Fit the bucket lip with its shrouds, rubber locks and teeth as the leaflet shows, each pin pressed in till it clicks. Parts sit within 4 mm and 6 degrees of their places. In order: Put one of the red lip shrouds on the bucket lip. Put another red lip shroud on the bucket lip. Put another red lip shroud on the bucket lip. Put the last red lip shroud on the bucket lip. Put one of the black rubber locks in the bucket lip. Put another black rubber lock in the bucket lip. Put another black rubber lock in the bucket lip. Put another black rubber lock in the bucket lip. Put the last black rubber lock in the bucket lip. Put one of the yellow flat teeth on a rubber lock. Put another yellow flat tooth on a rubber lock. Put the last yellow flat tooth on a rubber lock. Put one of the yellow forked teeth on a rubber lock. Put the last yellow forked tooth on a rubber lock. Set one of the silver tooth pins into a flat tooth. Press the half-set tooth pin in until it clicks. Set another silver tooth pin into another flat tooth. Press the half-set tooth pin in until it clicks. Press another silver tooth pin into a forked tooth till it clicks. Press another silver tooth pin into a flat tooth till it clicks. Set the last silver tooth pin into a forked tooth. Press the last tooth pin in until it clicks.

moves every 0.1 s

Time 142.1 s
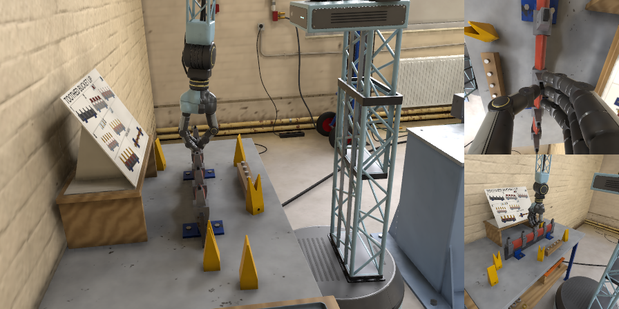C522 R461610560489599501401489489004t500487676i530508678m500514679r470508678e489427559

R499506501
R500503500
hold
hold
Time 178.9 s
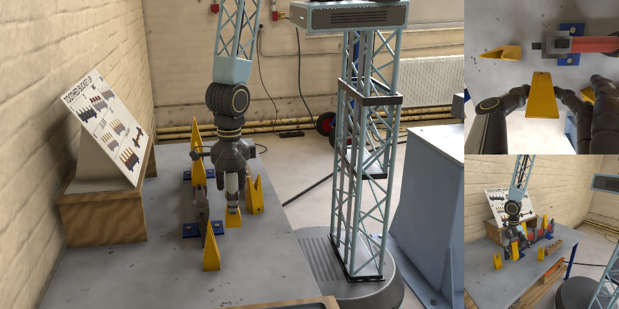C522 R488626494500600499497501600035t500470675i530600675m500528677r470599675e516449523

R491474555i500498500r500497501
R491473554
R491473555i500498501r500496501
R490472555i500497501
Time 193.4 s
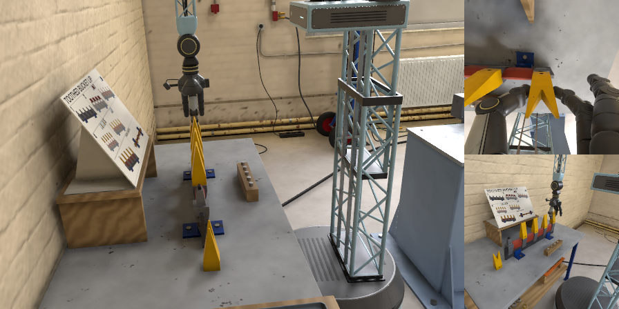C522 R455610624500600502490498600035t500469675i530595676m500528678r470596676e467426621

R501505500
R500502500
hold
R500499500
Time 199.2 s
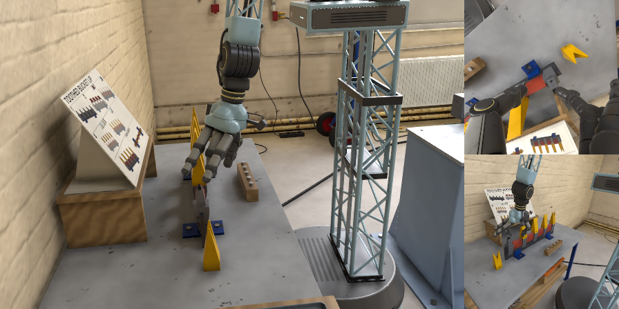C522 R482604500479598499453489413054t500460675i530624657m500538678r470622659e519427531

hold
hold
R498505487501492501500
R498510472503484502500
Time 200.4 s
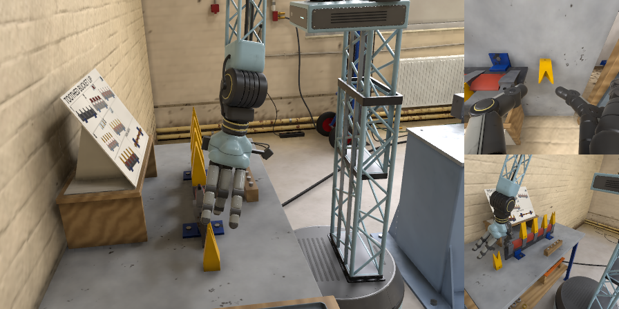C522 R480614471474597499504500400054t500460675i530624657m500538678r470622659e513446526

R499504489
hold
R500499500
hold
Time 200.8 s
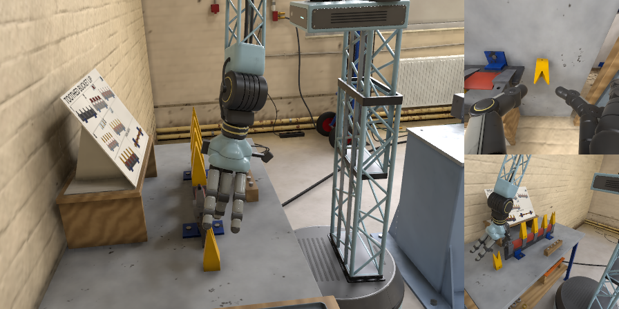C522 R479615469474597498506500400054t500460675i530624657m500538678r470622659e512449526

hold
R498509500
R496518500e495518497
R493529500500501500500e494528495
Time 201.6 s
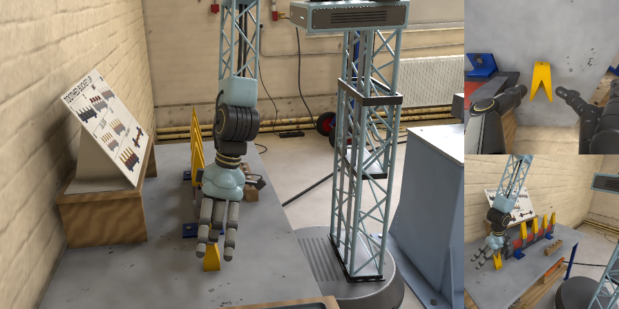C522 R475634468474597499505500400054t500460675i530624657m500538678r470622659e509465524

R494519500
R497509500
R500503501
hold
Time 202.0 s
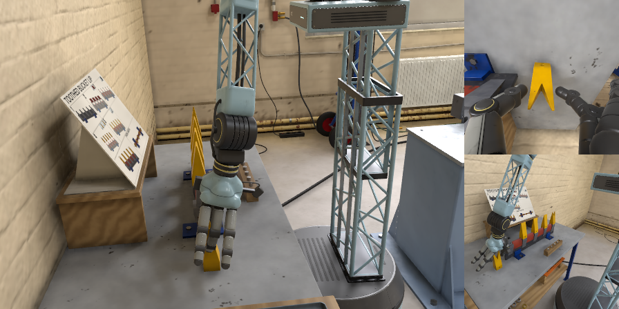C522 R473638468474597499506500400054t500460675i530624657m500538678r470622659e508470523

hold
hold
Rt500503501m500496500r500502498
Rt500504501m500495500
Rt500504500m500495500
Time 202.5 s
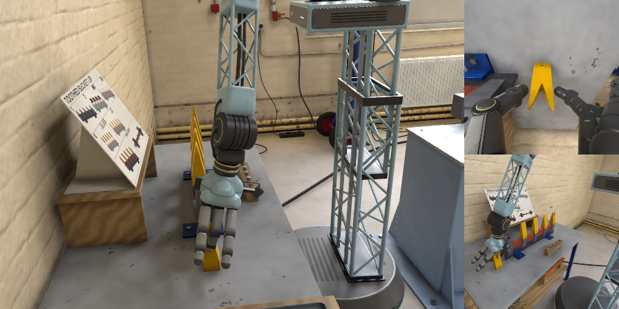C522 R473638468474597499506500400048t500463676i530624657m500534678r470621660e508470523

Rt500505500m500495500r500503497
Rt500505500m500495500
Rt500505500m500495500
Rt500505500m500495500
Rt500504499m500493498
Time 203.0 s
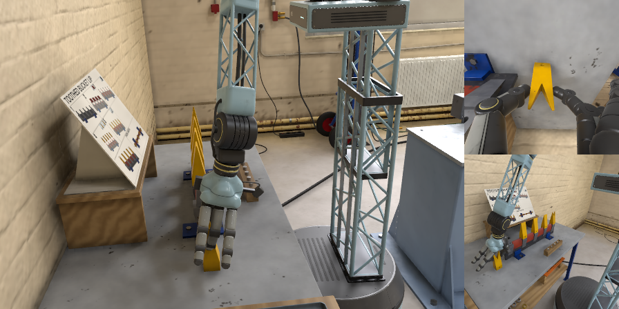C522 R473637468474597498506500400039t500468676i530624657m500530679r470621660e508470523

Rt500514495i500495504m500477492r500501499
Rt500524491i500493506m500463484r500497503
R501496500t500527489i500492506m500459481r500493505
R502489501t500527490i500492506m500459481r500492506
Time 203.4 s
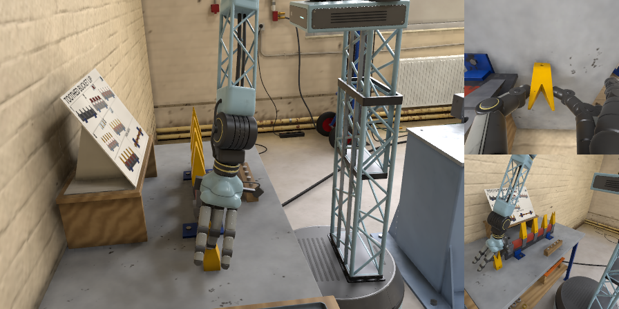C522 R474637468474597499506500400035t500469675i530617663m500528678r470615665e508470523

R503479502i500492506r500492506
R504469504i500492505r500492505
R504458507500499500500i500492505r500494504
R502451511500498500500i500492505
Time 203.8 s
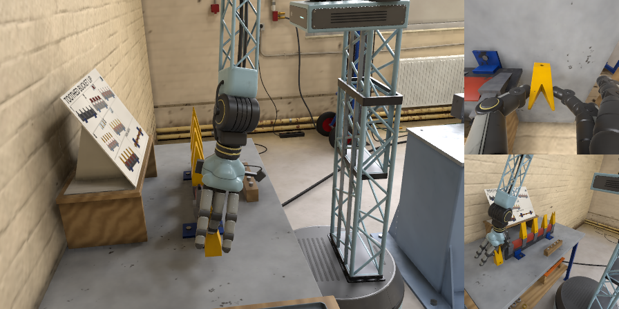C522 R475625470474596498507500400035t500469675i530607669m500528678r470607671e509460524

R499447515500497500500i500492505r500496502
R497447518501497500500i500492504r500497502
R494447519501498500500i500491504r500497502e493453525
R493447521r500497501e492455528
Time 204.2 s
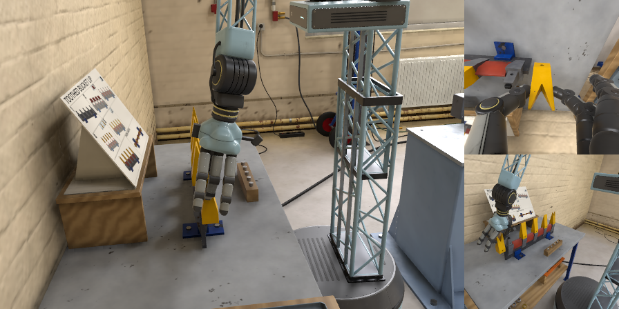C522 R474605476473596497510500401035t500470675i530597675m500528678r470603673e509440531

R490451526i500496502r500499500
R487458531r500499500
R485467534r500496502
R487476534
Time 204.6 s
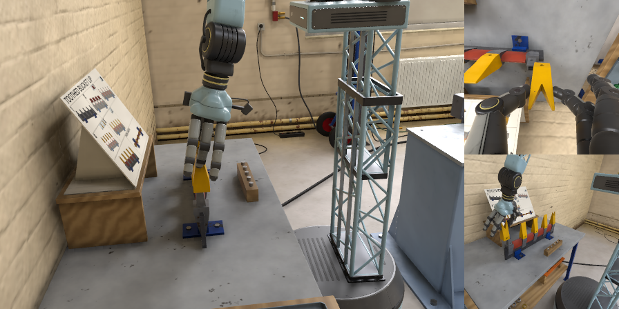C522 R468590488474596497510500401035t500470675i530594676m500528678r470600674e507424542

R492487527
R498500518
R502507509
hold
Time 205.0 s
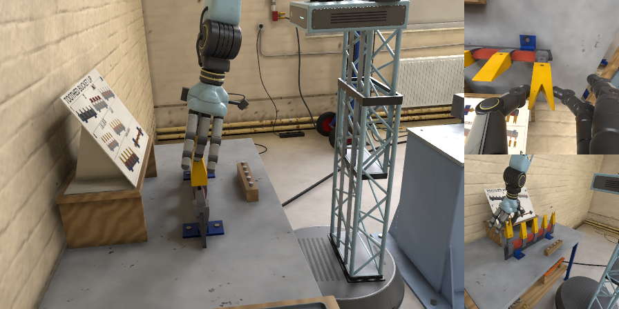C522 R467591495474596497510500401035t500470675i530594676m500528678r470598675e507421545

hold
hold
hold
R500501500
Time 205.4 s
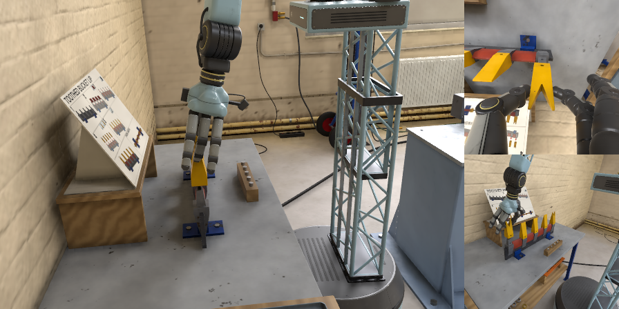C522 R467591495474596497510500401035t500470675i530594676m500528678r470598675e507421545

R500505501
R501506501
R501504501499500500500
R501503500
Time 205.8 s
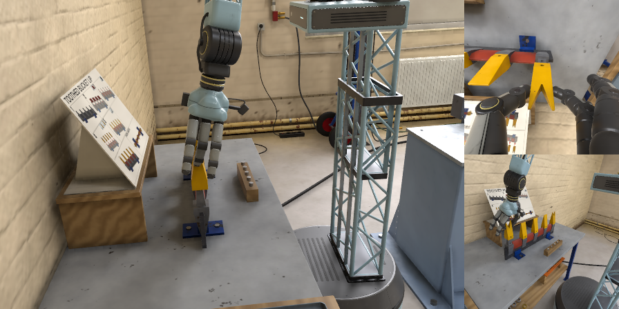C522 R467594495474596497510500400035t500470675i530594676m500528678r470598675e507423543

R501504501
R500508500
R500511500
R501514501
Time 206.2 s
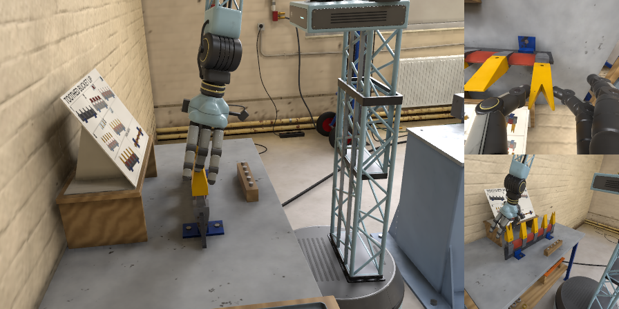C522 R467599495474597497510499401035t500470675i530594676m500528678r470598675e507426541

R501513501
R501512501
R500510501500500501500e501511492
R500507500e501508494
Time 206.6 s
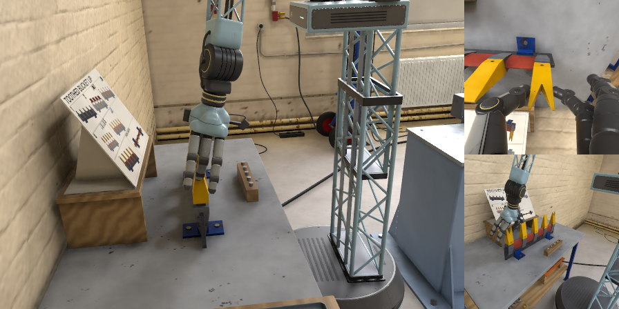C522 R467604495473596497510500400035t500470675i530594676m500528678r470598675e508431537

R501504500e501506495
R501502501e501504497
R500500501e501502498
Re501501499
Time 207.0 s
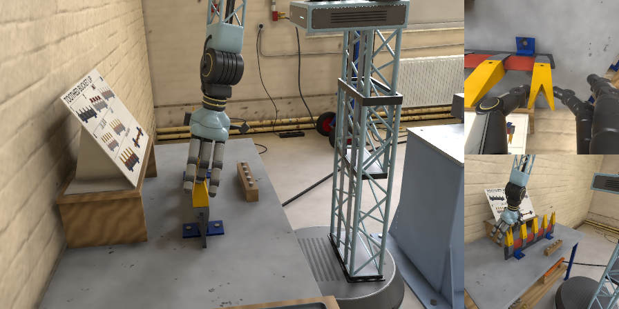C522 R467606495473596497510500400035t500470675i530594676m500528678r470598675e508433536

hold
R501497501
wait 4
R501497501
hold
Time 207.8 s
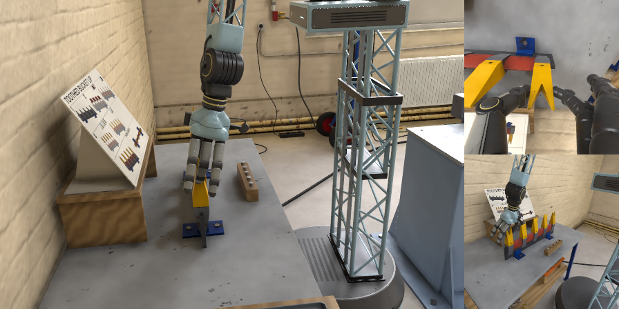C522 R467606495473596497510499401035t500470675i530594676m500528678r470598675e509433535

hold
R501499501t500514496m500478493
R501500501t500499500m500499500
R501500501m500501500
R501501501
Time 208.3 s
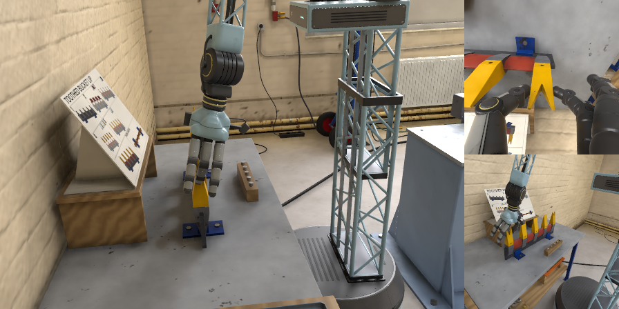C522 R467606495473596497510499401039t500468676i530594676m500530678r470598675e509433535

Rt500499500
Rm500500499
Rt500495500i500502499m500504500r500502499
R500498500t500491500i500515492m500508500r500514492
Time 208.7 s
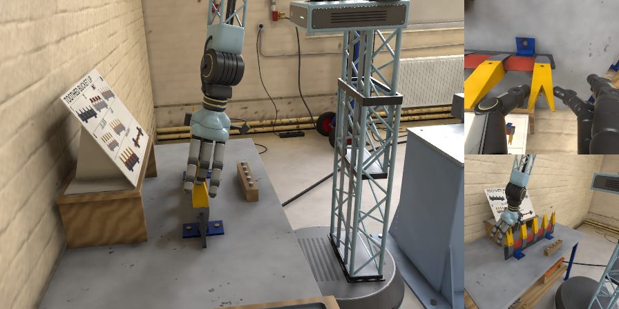C522 R467607495473596497510499400042t500466676i530595676m500532678r470598675e509433535

R500491500t500493500i500520489r500520488
R500482500t500497500i500517490m500504500r500520487
R500473501i500514490m500501500
R500468502i500511491r500507494
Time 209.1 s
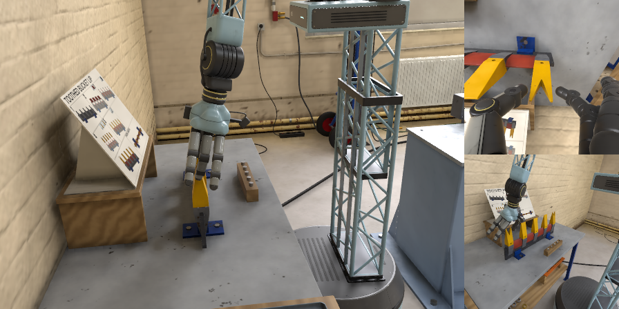C522 R468601495473596497510499401054t500460676i530615664m500538678r470619662e509428538

R500464501i500509493r500505496
R500465500r500505496
R500471501
R500479500
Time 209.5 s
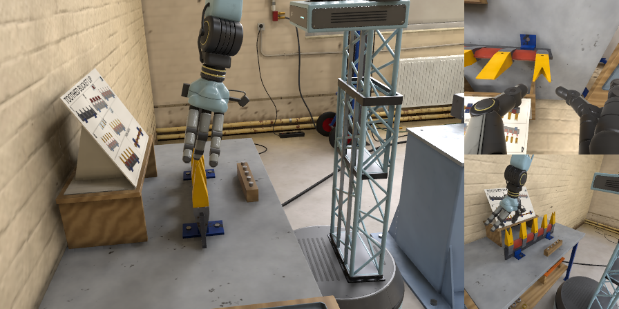C522 R467588495473596497510499401054t500461676i530624657m500538678r470624658e508418546

R500488500r500502498
hold
hold
hold
hold
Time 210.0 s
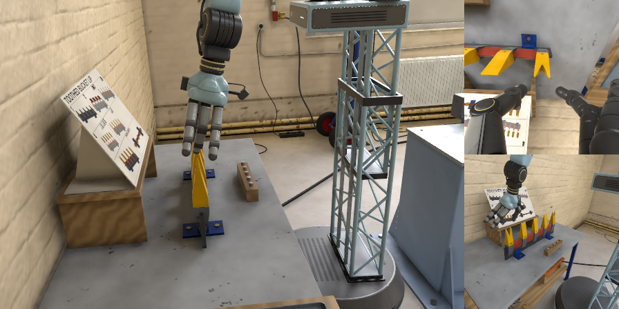C522 R467584495473596497510500400054t500461676i530624657m500538678r470623659e508416548

R501499507498502498500t500501500m500498500r500502498
R502497516495503497500t500505500m500495500
R503495528492505495500t500508500m500492500
R504494536490506494500t500511500m500490500
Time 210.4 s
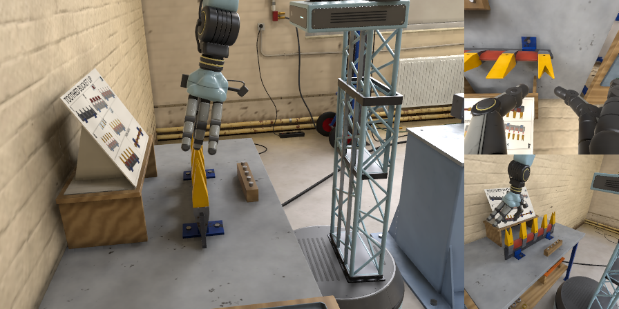C522 R468583501477597492506493400046t500464676i530624657m500534678r470622659e507412551

R504493544489508492500t500511500m500489500
R505493550487509490500t500502500m500496499
R505492553486509489500t500511497i500496503m500483495r500499500
R506493554487509488500t500502500i500500499m500498500r500503497e472487553
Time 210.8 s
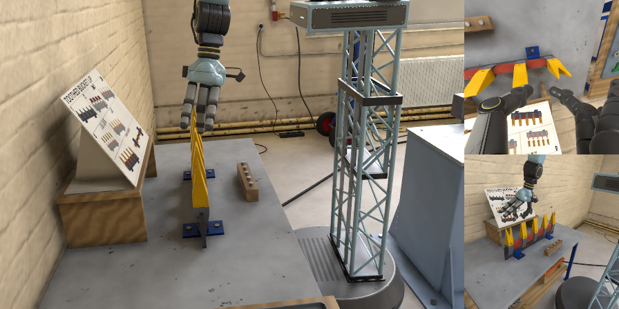C522 R470580519486597478493477403026t500473675i530623658m500522677r470621660e504404563

R507494553487509487500t500503501m500499502e472491552
R508495553487510486500t500504499i500501499m500495499r500504496e477494544
R512499553488510485500t500514495i500498502m500479491r500499500e476500541
R517504551488509485500t500500501i500501500m500501501r500504496e471508542
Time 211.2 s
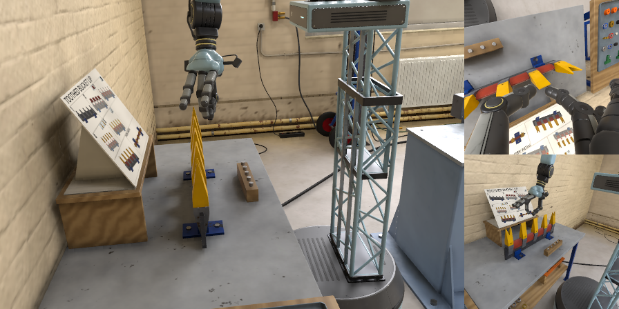C522 R473578539499593462475463410009t500480674i530623658m500512674r470618663e496401580

R522512546488509484500t500497502r500503497e465517541
R527518542488509484500
R530521539489508483500r500503497
R532523539490507483500m500502500r500505496
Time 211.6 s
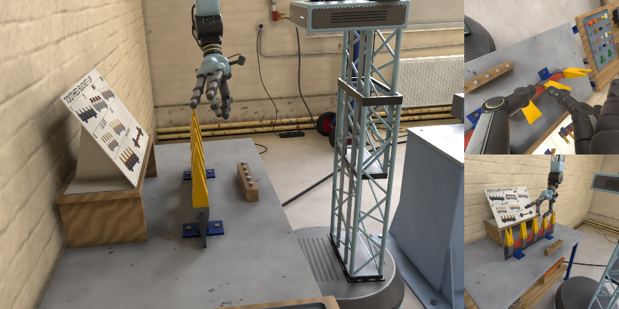C522 R484584556512585448457458421019t500478676i530625657m500520678r470616664e481410595

R532523539490507483500
R533523539490507483500r500506495
R532523538491507482500r500505496
R531523538491506482500r500504496
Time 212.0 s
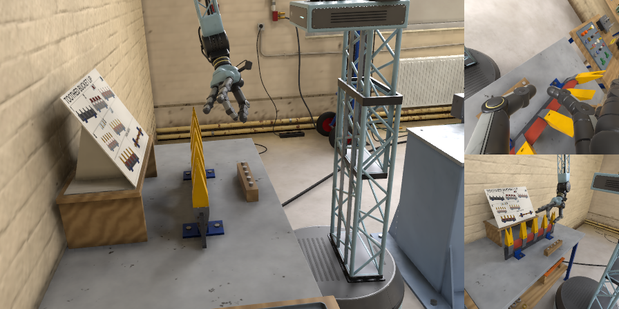C522 R497592571525573436440460431020t500477676i530625657m500521678r470622660e467427611

R528525536492505481500
R524527535492505481500
R514533532493505481500
R503539530493504481500
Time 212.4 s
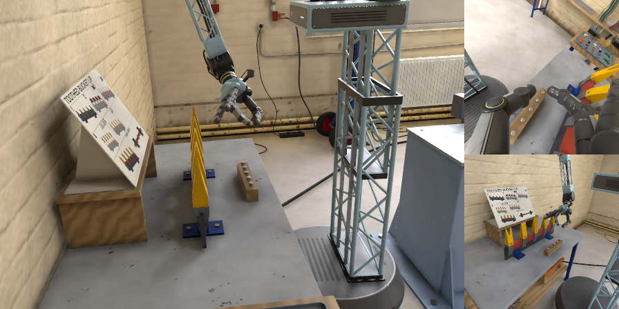C522 R506603585536557427426470440020t500477676i530625657m500521678r470624657e457451626

R493543527493503481500e487572526
R489545525494502481500e491571522
R487545523495502481500
R487544522495502482500
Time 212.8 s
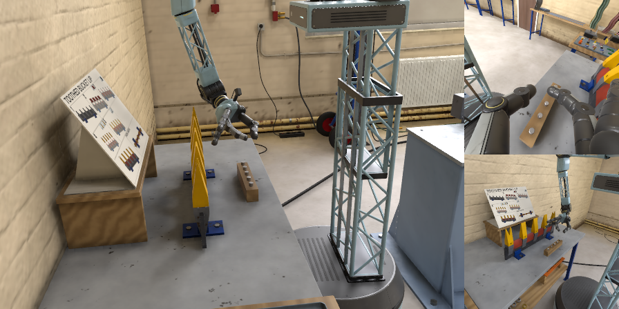C522 R503620595547540421418487445020t500477676i530625657m500521678r470624657e452479634

R488542520495502483500
R489538519496501485500
R491531516497500488500
R493523511498500492500
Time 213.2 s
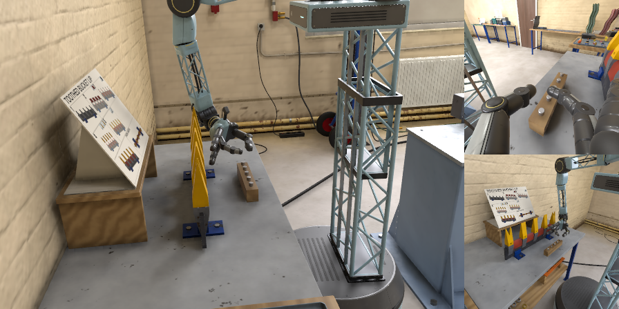C522 R498635603553524419416502445020t500477676i530625657m500521678r470624657e454504637

R496514506499501496500
R498506503
hold
hold
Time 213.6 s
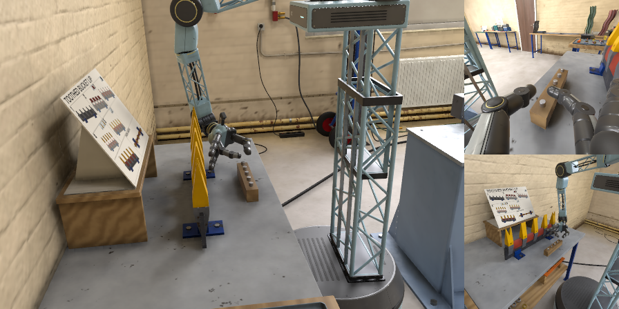C522 R497638605554521418416505446020t500477676i530625657m500521678r470624657e456510638

hold
hold
hold
R499500499
hold
